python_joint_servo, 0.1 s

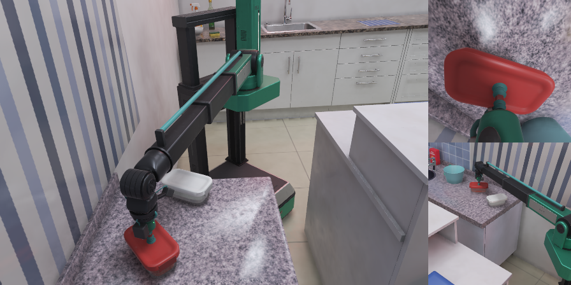R joints 64 89 266 277 0 -89 0, 502 -916 59, 0 0 -100, 89 45 0, 0. Torso joints 533. Camera 1052 -1168 673, -64 59 -49, 70 71 -6
arm.servo_j([1.112, 1.549, 0.266, 0.277, -0.001, -1.547, -0.005])
arm.gripper.move(0.000)
torso.move(0.533)

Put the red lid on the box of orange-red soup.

arm.servo_j([1.112, 1.535, 0.266, 0.278, -0.001, -1.537, -0.005])
torso.move(0.532)
